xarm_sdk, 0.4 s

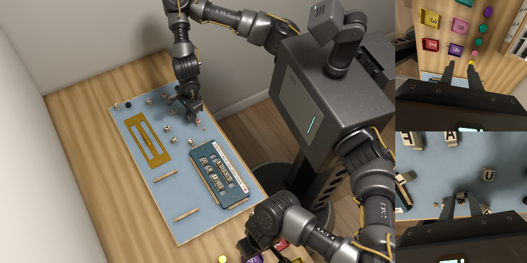R 402 -282 855, 0 0 -100, 29 -96 0, 31. L 420 330 998, 0 0 -100, 99 13 0, 31. Base. Camera 655 539 2061, -18 -51 -84, -94 34 -1
right.set_servo_cartesian([402.1, -281.5, 855.0, -179.9, -0.3, 16.6])
right.set_gripper_position(238)
left.set_servo_cartesian([419.7, 330.2, 997.8, -180.0, 0.0, 97.7])
left.set_gripper_position(238)
base.move(0.0, 0.0, 0.0)

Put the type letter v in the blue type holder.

right.set_servo_cartesian([401.9, -281.5, 855.1, -179.9, -0.3, 16.6])
right.set_gripper_position(0)
left.set_servo_cartesian([419.7, 330.3, 997.8, -180.0, 0.0, 97.7])
